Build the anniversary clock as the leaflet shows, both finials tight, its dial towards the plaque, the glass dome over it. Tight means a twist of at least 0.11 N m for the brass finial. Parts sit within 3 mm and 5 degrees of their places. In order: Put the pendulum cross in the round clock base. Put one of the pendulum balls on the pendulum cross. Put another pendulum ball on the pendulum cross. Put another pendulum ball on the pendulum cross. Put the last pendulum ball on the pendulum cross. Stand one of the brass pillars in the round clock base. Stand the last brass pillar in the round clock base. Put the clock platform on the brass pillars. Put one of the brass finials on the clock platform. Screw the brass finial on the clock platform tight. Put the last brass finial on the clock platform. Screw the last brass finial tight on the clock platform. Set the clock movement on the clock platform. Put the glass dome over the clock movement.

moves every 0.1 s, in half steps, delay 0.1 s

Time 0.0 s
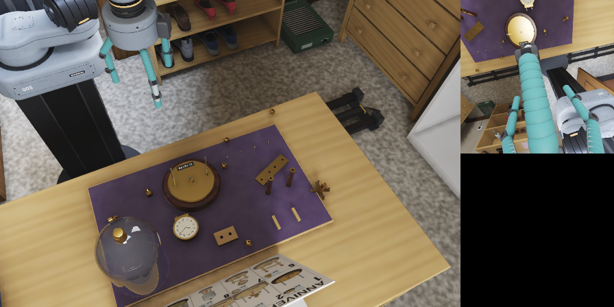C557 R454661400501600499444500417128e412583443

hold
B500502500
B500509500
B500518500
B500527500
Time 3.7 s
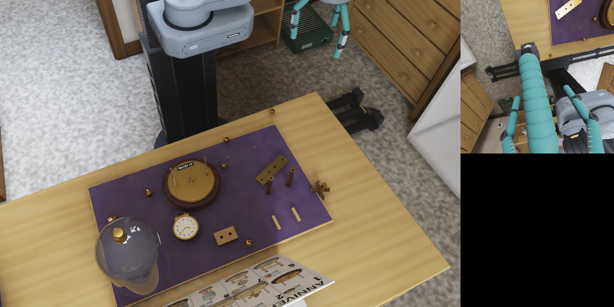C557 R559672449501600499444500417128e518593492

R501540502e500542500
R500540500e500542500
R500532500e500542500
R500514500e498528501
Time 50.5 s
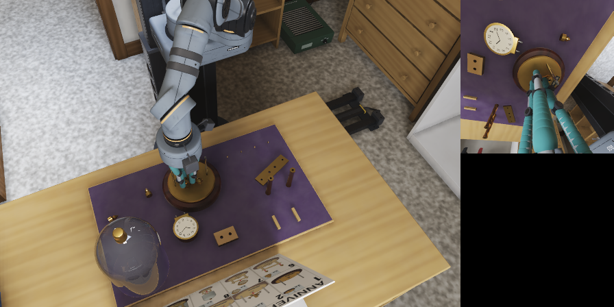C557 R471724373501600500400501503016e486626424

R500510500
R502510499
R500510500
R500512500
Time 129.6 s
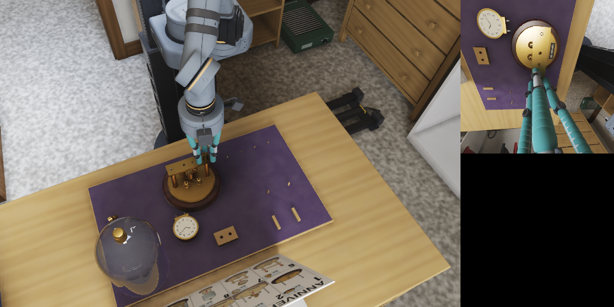C557 R484709383500600499401501516026e489607436

R499500498500398500500
R500500500501396502500
R500500500501398502500
R500500500502398499500
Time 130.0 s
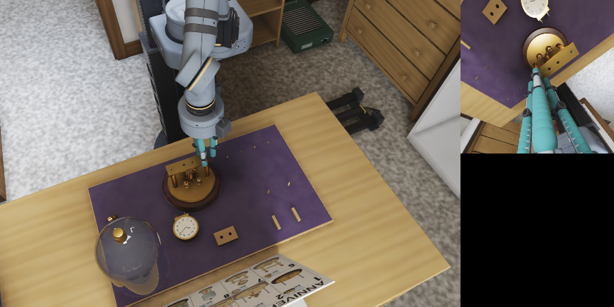C557 R484709383500600499426499433026e487606435

R500500500502398499500
R500500500500396500500
R500500500500398500500
R500500500500412500500
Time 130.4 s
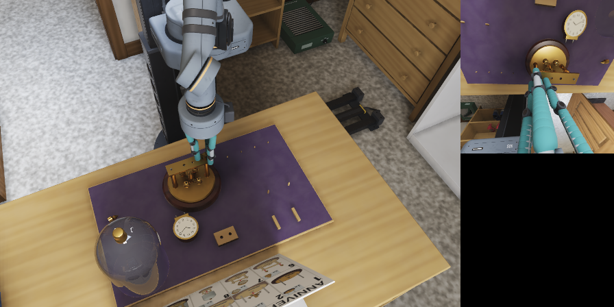C557 R484709383500600499496499400026e485605435

R500500500500432500500
R500500500502462499500
R500500500502488499500
hold
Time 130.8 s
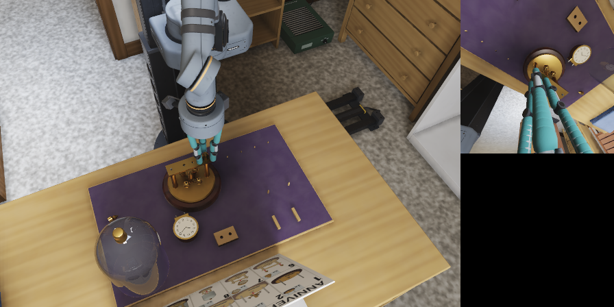C557 R484709383500600500528500404026e483605434

hold
R500500500500502500474
hold
hold
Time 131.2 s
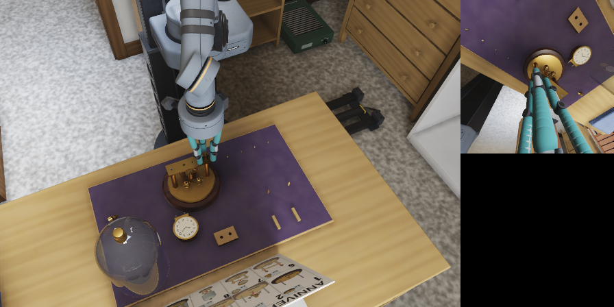C557 R484709383500600500528500404018e483605434

hold
hold
hold
R500500500500502500500
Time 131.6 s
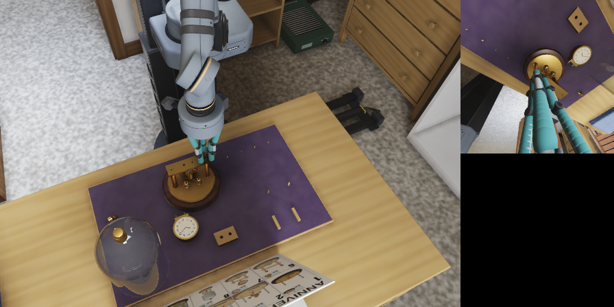C557 R484709383500600500528500404016e483605434

R500500500500514500500
R500502500500534500500
R500502500500562500500
R500502500500586500500
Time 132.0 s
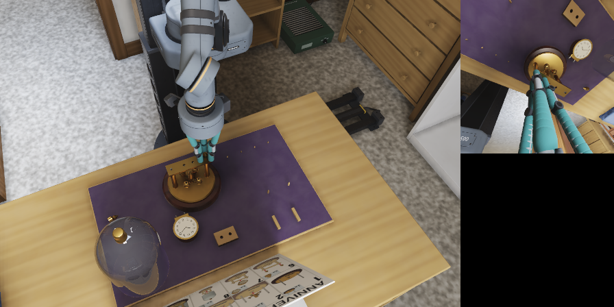C557 R484709383500600500501500400016e484606434

R500502500498598501500
R500502500498600501500
R500502500500598500500
R500502500500598500500e515506503
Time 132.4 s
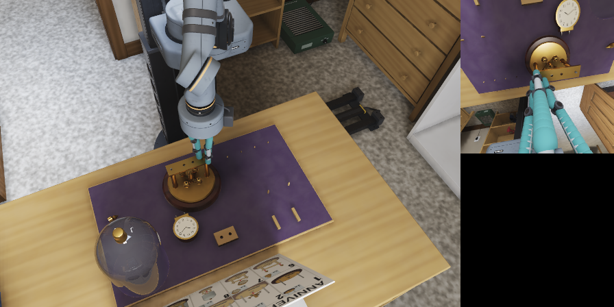C557 R484709383500600499432500426016e486606435

R500502500500598500500
R500502500500600500500
R500500500500600500500
R500500500500598500500
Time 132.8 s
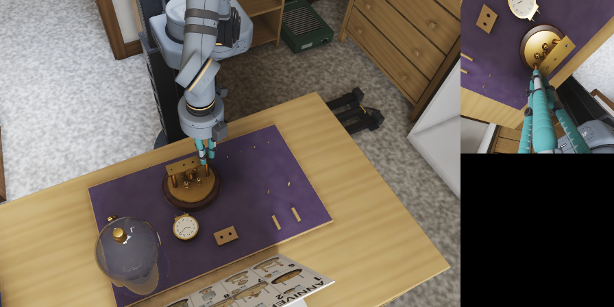C557 R484709383500600500400500493016e489607435

R500500500500600500500
R500500500500598500500
R500500500500598500500
R500500500500600500500
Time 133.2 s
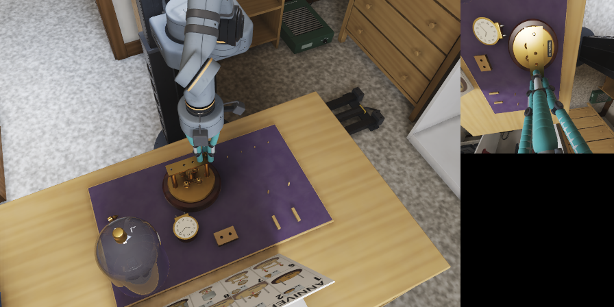C557 R484709383500600500423500564016e490608435

R500500500500600500500
R500500500500598500500
R500500500500598500500
R500500500500598500500
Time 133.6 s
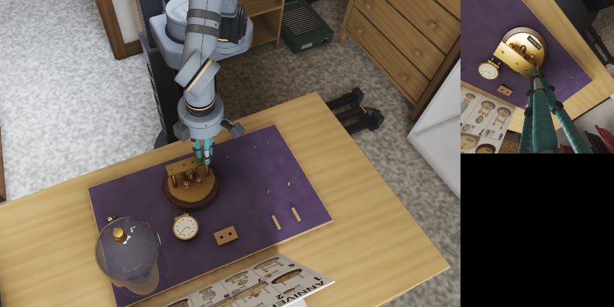C557 R484709383500600500498501600016e491609436

R500500500500598500500
R500500500500598500500
R500500500500590500500
R500500500500582500500
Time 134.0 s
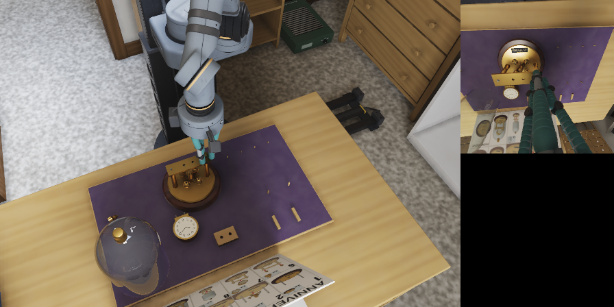C557 R484709383500600499558500582016e492610436

R500500500500570500500
R500500500500560500500
R500500500500554500500
R500500500500550500500
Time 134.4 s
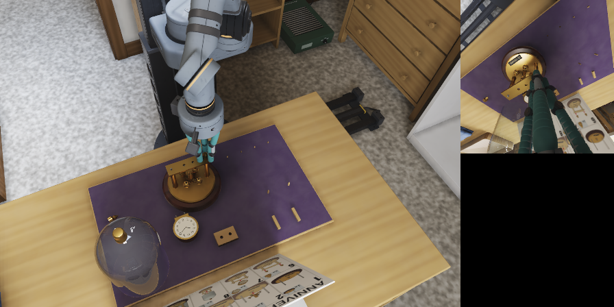C557 R484709383500600499589500546016e492611436

R500500500500544500500
R500500500500538500500
R500500500500524500500
hold
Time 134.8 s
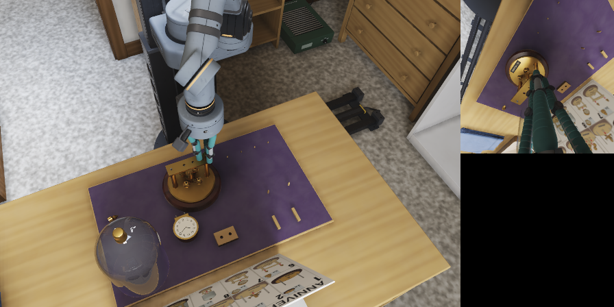C557 R484709383500600499598500522016e493611437

hold
R500500500500502500510
R500500500500502500509
hold
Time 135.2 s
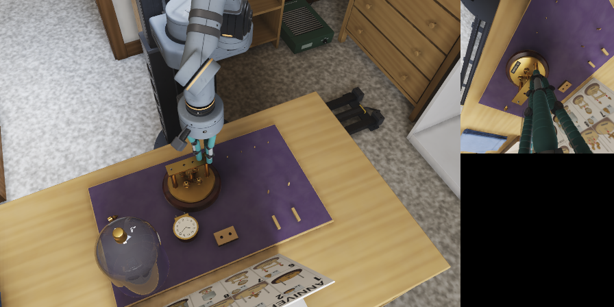C557 R484709383500600499598500520025e493611437

hold
R500498500
R500480500500502500500
R497462499500506500500
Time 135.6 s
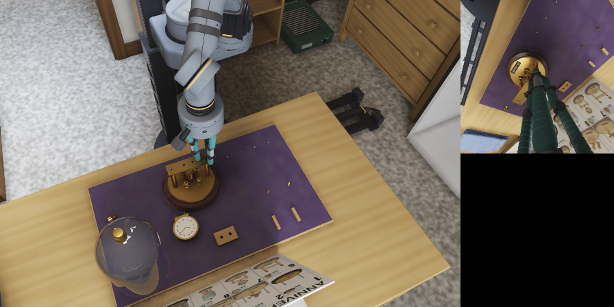C557 R484706383500600499598500519025e493610437

R481448490500512500500
R459450477500516500500
R435478464502518499500
R420510458502518499500
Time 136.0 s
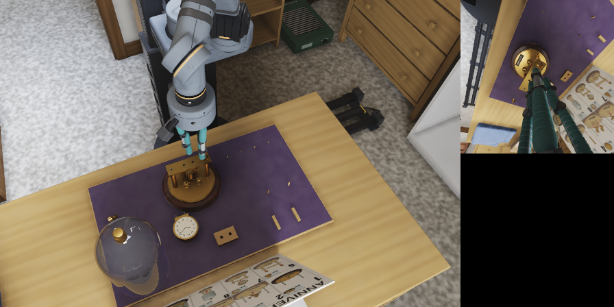C557 R475698379500600499600500508025e488610435

R415524457502518499500
R414524455500518500500
R415524457498518501500
R415524457498518501500
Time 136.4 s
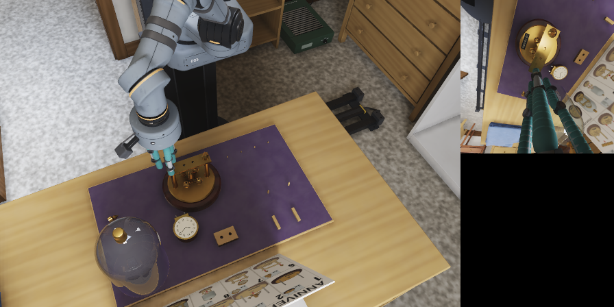C557 R456704369501600500600499494025e476616423

R416524454498518501500
R416526454498518501500
R415528457498518501500
R418528457498518501500
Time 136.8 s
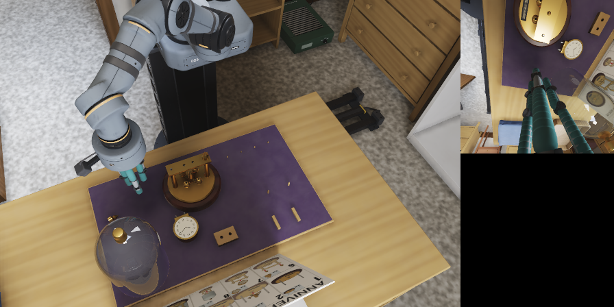C557 R438709360500600501598500481025e462625412

R420538458498520501500
R430550462498520501500
R453562474497516502500
R479568487497514502500
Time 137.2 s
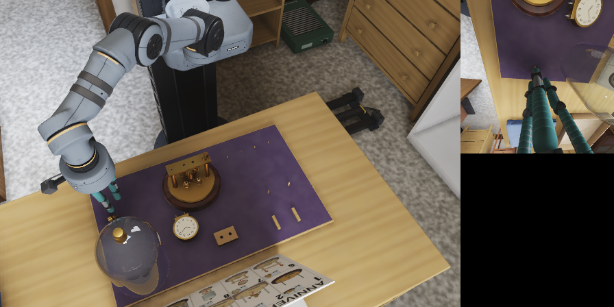C557 R423720352500600501594500467025e450636403

R497554495497510502500
R501534497498506501500e506524499
R500516500
R500504500498502501500
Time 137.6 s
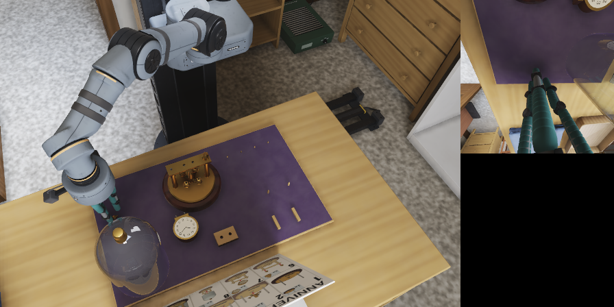C557 R422728352500600501592500462025e450641402

hold
hold
hold
hold
R501508502500500500504
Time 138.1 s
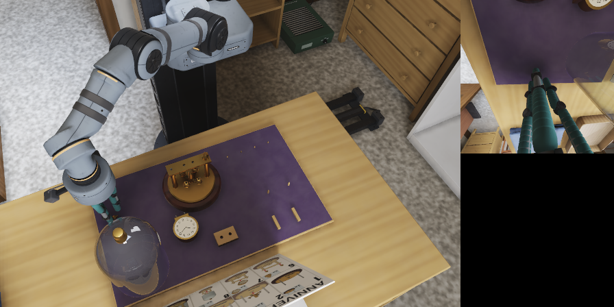C557 R422728352500600500592500461025e450641402

R502518503
R502526503
R501528502
R501526502
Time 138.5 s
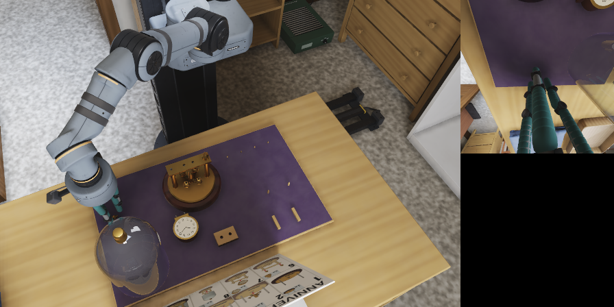C557 R423733352500600500592500461029e450643402

R501524502499500498500
R500518500
R500514500
hold
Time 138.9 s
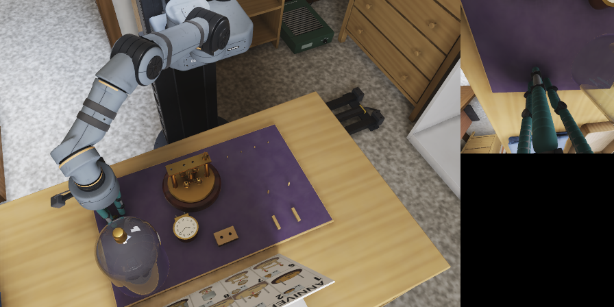C557 R423737352501600499592499461029e450645401

hold
hold
hold
R499500498500500500488
hold
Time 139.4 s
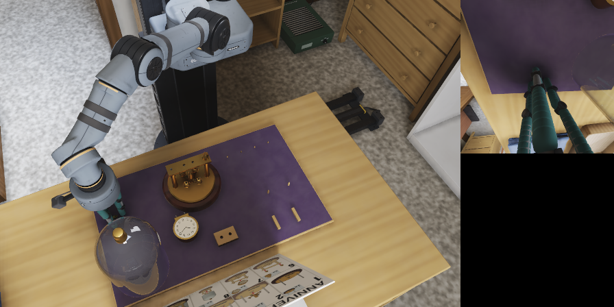C557 R423738352500600499592499461029e450645401

hold
hold
hold
hold
